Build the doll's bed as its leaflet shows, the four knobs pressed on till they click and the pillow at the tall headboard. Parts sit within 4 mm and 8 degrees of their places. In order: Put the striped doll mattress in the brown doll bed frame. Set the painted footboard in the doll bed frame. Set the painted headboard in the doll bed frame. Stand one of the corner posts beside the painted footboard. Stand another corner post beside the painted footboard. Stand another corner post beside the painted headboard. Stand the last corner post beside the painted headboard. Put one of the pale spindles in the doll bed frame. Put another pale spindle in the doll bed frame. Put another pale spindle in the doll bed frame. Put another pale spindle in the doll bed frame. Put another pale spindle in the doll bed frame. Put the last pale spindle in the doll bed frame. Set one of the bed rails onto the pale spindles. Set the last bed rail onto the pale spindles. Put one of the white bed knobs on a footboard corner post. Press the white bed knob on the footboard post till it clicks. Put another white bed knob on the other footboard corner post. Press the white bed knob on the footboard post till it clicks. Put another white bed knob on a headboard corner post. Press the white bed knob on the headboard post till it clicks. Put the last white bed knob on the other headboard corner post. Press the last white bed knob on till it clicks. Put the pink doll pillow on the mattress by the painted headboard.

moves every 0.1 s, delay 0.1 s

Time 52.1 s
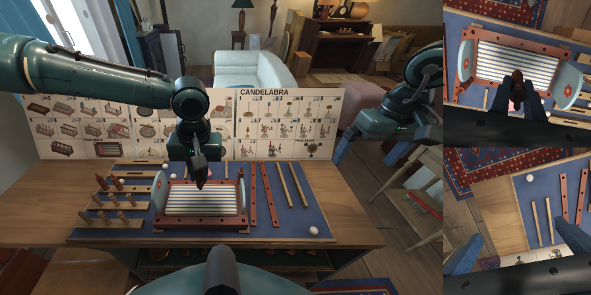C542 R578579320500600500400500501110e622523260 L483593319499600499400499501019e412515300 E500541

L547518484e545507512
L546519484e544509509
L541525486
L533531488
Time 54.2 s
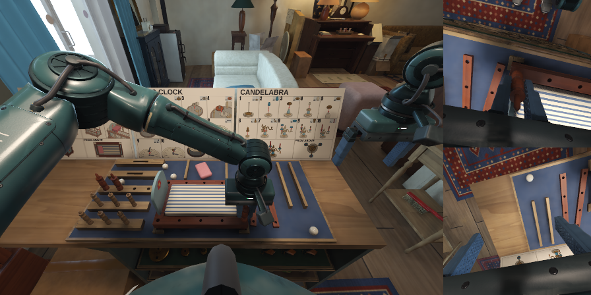C542 R578579320500600500400500501110e622523260 L511619309499600500400499501019e445529309 E500541

L500506500
L500504500
hold
hold
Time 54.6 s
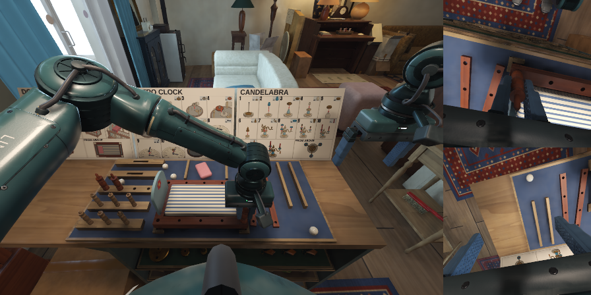C542 R578579320500600500400500501110e622523260 L511621309499600500400499501019e445530309 E500541

L500500500500499500515
hold
hold
hold
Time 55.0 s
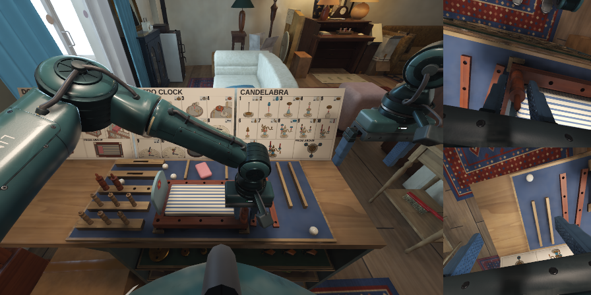C542 R578579320500600500400500501110e622523260 L511621309499600500400499500034e445530309 E500541

hold
hold
L500487500e498488498
L499472500
L495459501
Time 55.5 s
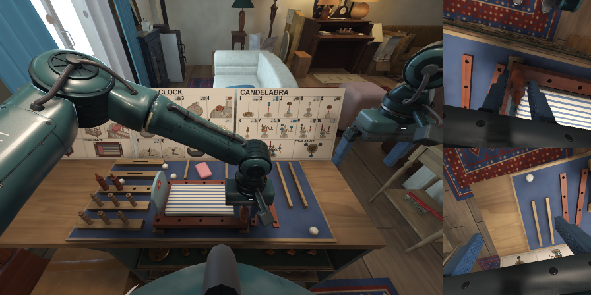C542 R578579320500600500400500501110e622523260 L511615309500600500400500500034e444526308 E500541

L488455503
L473465508
L459480513500501500500e458485493
L450491515e453491492
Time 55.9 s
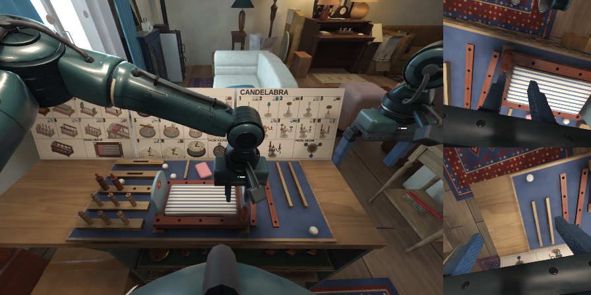C542 R578579320500600500400500501110e622523260 L500600313500600500400500500034e430518306 E500541

L448494516e452496490
L448496516e454499487
L448496516e456500484
L449496516e459502483
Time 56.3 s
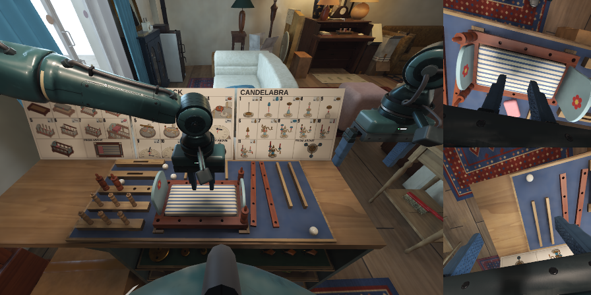C542 R578579320500600500400500501110e622523260 L477598319500600500400500501034e410517300 E500541

L449497516e460503481
L448499516e462505479
L448500516e466506479
L448501516
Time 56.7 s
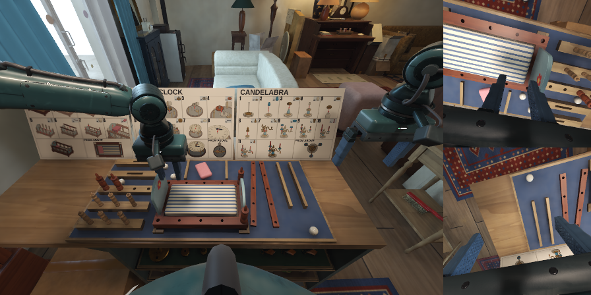C542 R578579320500600500400500501110e622523260 L458597325500600500400500501034e397518294 E500541

L448502516
L448505516
L449508515e480509482
L450511515e483509484
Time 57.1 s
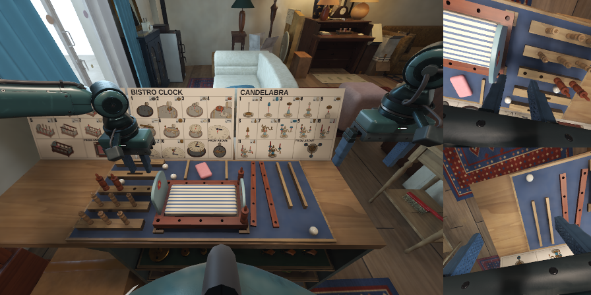C542 R578579320500600500400500501110e622523260 L435599332500600499400500501034e383523284 E500541

L450511516e486511487
L450513515
L453514514e489518491
L465516511
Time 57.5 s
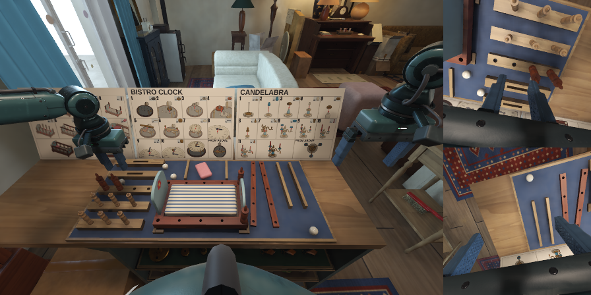C542 R578579320500600500400500501110e622523260 L411605339500600499400500501034e376530277 E500541

L477515508
L490509504
L497503501
hold
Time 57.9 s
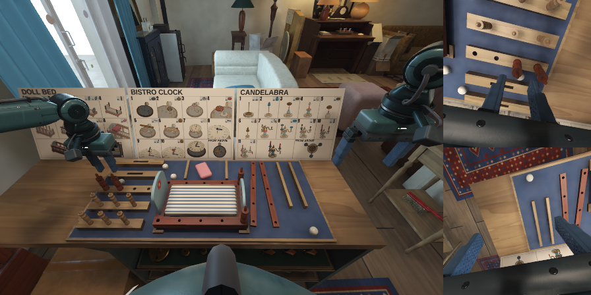C542 R578579320500600500400500501110e622523260 L405610341500600499400500501034e375532277 E500541

hold
L501510500
L502521500
L501530501
L500534501
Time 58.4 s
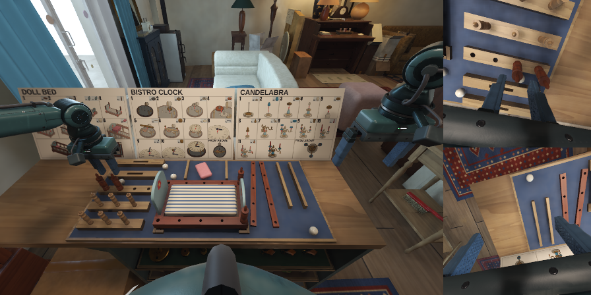C542 R578579320500600500400500501110e622523260 L405614341500600499400500501034e375534278 E500541

L500530500
L500522500
L500511500
hold
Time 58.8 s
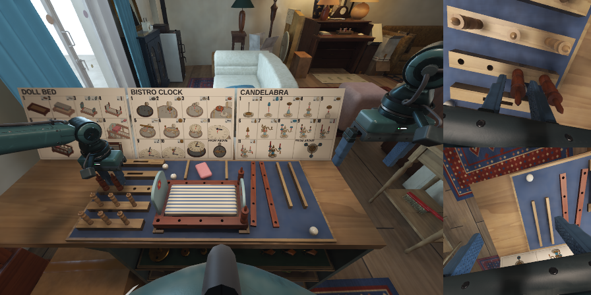C542 R578579320500600500400500501110e622523260 L405627342500600499400500501034e377540281 E500541

hold
L500500500500499500466
L500500500
L500500500500500500500
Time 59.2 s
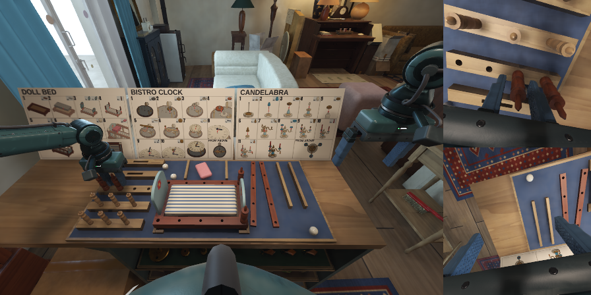C542 R578579320500600500400500501110e622523260 L405628342500600499400500500030e377540281 E500541

hold
hold
hold
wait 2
L501485500e499491498
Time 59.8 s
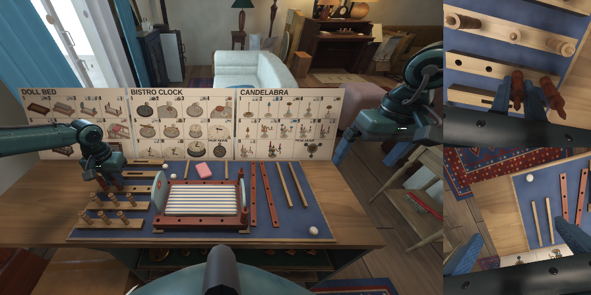C542 R578579320500600500400500501110e622523260 L405628342500600499400500500019e377540281 E500541

L503470500e498485496
L512460500e499482496
L523458500
L536462502
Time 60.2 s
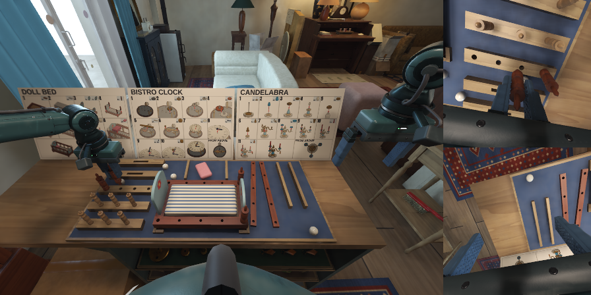C542 R578579320500600500400500501110e622523260 L409614342500600500400500500019e376534279 E500541

L544469502
L548472502
L548473502e522484519
L549473501e525482519
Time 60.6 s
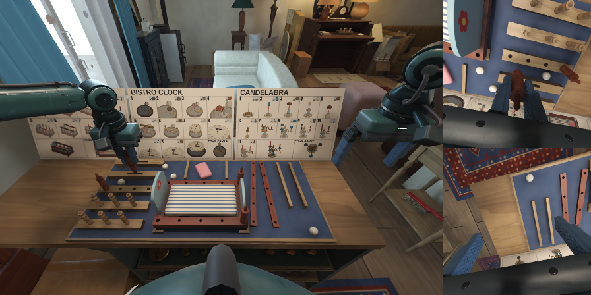C542 R578579320500600500400500501110e622523260 L430599343499600500400499500019e384526286 E500541

L547476501e525485518
L539493501e522493516
L529514502
L516536501
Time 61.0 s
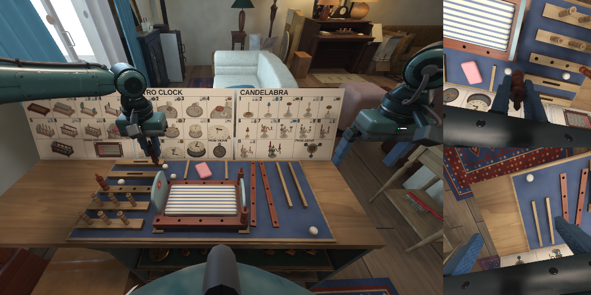C542 R578579320500600500400500501110e622523260 L447596343499600499400499500019e394523294 E500541

L505547501
L500543500
L500532500
L500517500
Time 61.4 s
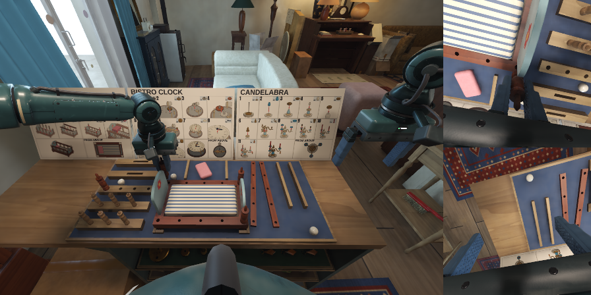C542 R578579320500600500400500501110e622523260 L449613343500600499400500500019e396532297 E500541

hold
hold
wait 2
L500501501
L500503501
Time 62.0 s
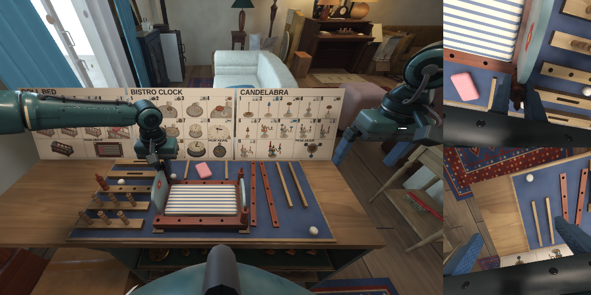C542 R578579320500600500400500501110e622523260 L449615343500600500400500500019e396532297 E500541

L500505500e502499501
L500505500
L500505500
L500506500
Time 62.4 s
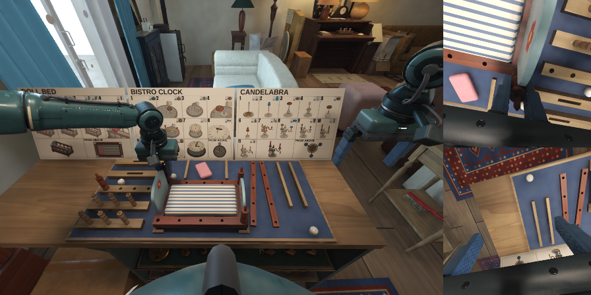C542 R578579320500600500400500501110e622523260 L449617343500600500400500500019e397532298 E500541

L499506500
L499505500
L500505500
L500505500
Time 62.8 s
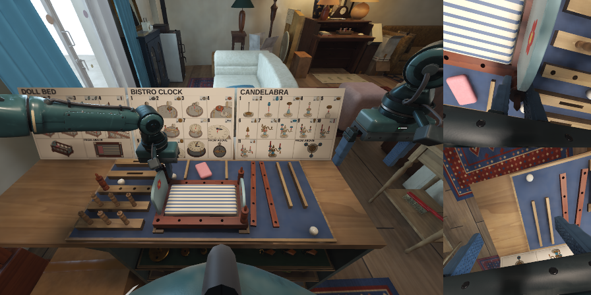C542 R578579320500600500400500501110e622523260 L449619343500600500400500500019e397534298 E500541

L500506500
L500505500
L500503500
hold
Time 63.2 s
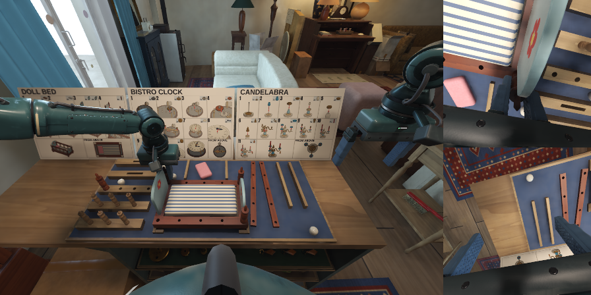C542 R578579320500600500400500501110e622523260 L449621343500600500400500500019e397535298 E500541

hold
L500500500500500500515
hold
hold
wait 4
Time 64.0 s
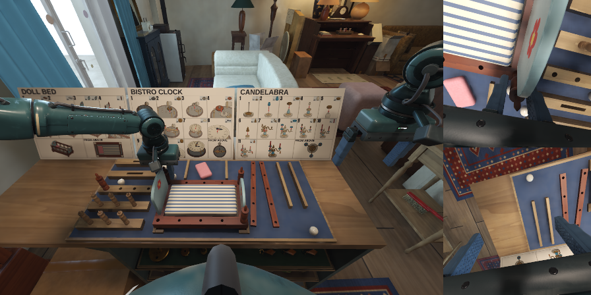C542 R578579320500600500400500501110e622523260 L449621343500600500400500500032e397535298 E500541

hold
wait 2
L500488500
L500474500
L499460500e496479494
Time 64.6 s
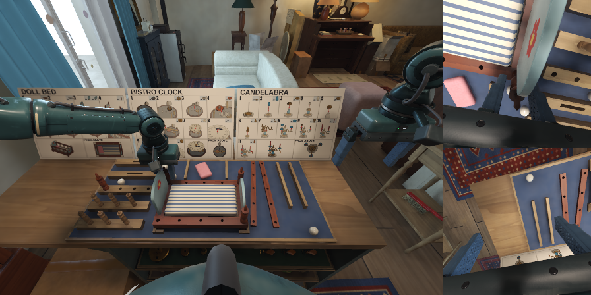C542 R578579320500600500400500501110e622523260 L449619343500600500400500500034e397534298 E500541

L496455499
L484464499
L470478499
L457493499
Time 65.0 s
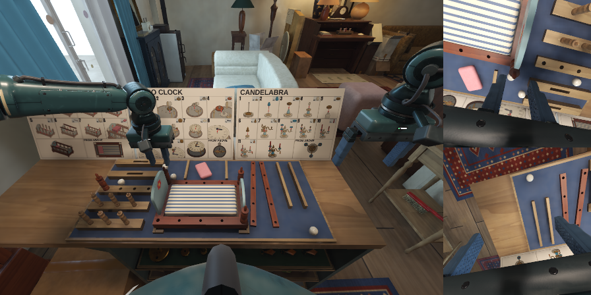C542 R578579320500600500400500501110e622523260 L444601343500600500400500500034e390526292 E500541

L451502499e475504479
L449507498e476505478
L449507498e478506478
L449508498e480507478
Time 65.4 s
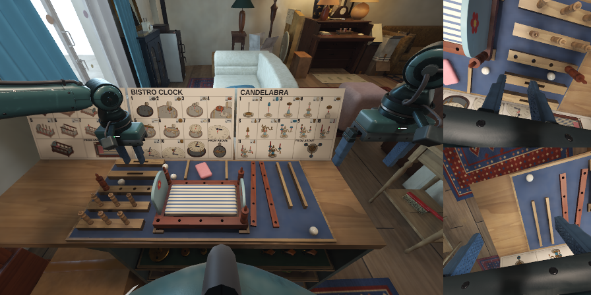C542 R578579320500600500400500501110e622523260 L426602343500600500400500500034e382528285 E500541

L449508499e483507480
L450508499
L453509498
L464512498
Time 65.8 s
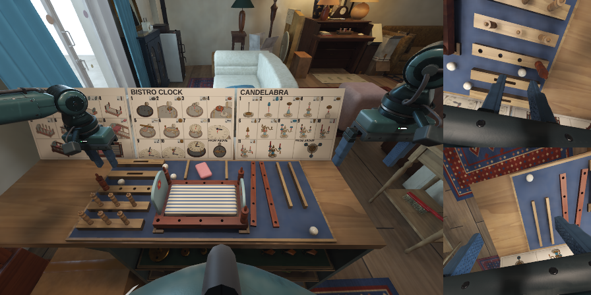C542 R578579320500600500400500501110e622523260 L404605342500600499400500500034e374531276 E500541

L477513499
L490508500
L497503501
hold
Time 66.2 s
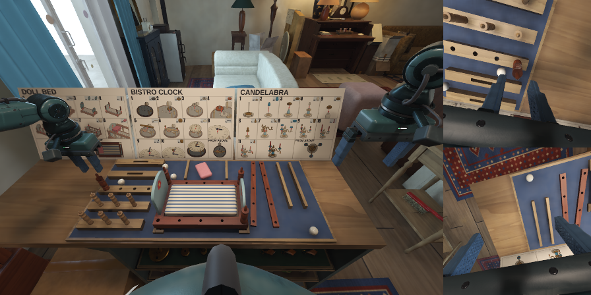C542 R578579320500600500400500501110e622523260 L393610341500600499400500500034e372534273 E500541

hold
hold
hold
L501509500500501500500
L501520500
